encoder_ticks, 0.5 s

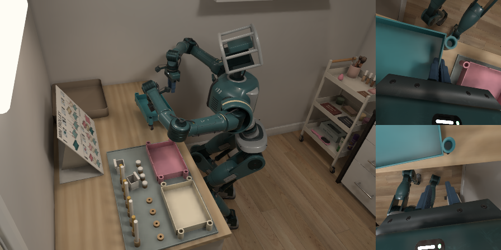R joints 107 40 -84 115 -71 99 49, 372 -127 152, 1 0 -100, 48 -88 0, 34. L joints 98 35 -85 97 -62 98 -89, 402 105 116, -31 -17 -94, -44 90 -2, 3. Torso joints 252. Base. Camera 303 1363 1049, -2 -79 -61, -100 -2 7
3270,2501,1092,3358,1241,3177,2602,34,3162,2452,1078,3153,1346,3158,1037,3,252,0,0,2048

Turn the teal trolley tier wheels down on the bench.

3270,2500,1092,3358,1241,3177,2603,34,3162,2456,1080,3156,1346,3154,1035,0,252,-3,8,2027
